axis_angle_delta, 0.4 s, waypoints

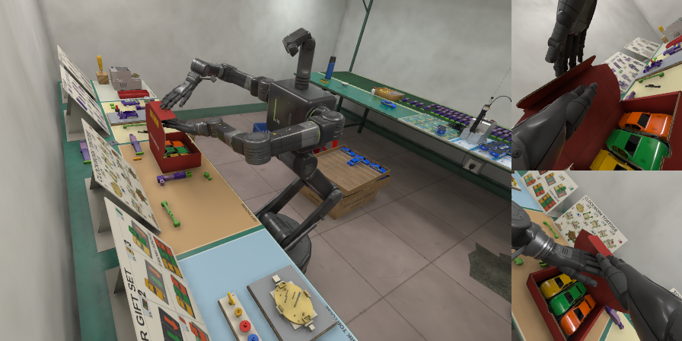R 450 -304 221, 13 6 -99, 90 42 14, 32, tips 55 104 74, 26 145 94, 4 156 97, -18 146 96, -40 122 85. L 513 -240 124, 45 -39 -81, -60 54 -59, 30, tips 56 -103 74, 27 -143 97, 4 -153 102, -14 -148 93, -40 -123 85. Base. Camera 847 877 720, -50 -68 -54, -84 52 12

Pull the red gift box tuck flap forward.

right position: -0.3 -0.3 -3.9; rotation: 0.67 -0.11 0.74 0.8; gripper: 2.8; index: 0.1 -0.5 0.4; middle: 0.2 -0.3 0.1; ring: 0.1 0.0 0.0; little: 0.0 0.0 0.0
left position: -0.7 3.3 -3.2; rotation: 0.28 0.63 0.73 2.2; gripper: 2.9; thumb: 0.0 0.0 0.0; index: 0.0 0.0 0.1; middle: 0.0 0.0 0.1; ring: -0.8 0.7 0.7; little: 0.1 0.0 0.0
base: 0.0 0.0 0.0
